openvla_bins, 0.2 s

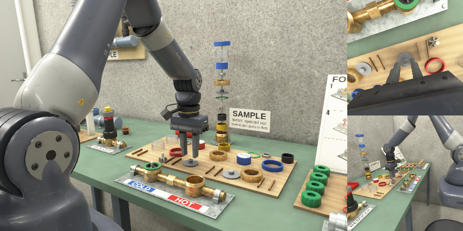R 52 116 778, 4 97 22, -81 -9 58, 30. Base. Camera 340, -4 -97 -23

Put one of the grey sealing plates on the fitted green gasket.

128 135 130 128 128 128 69 128 128 128
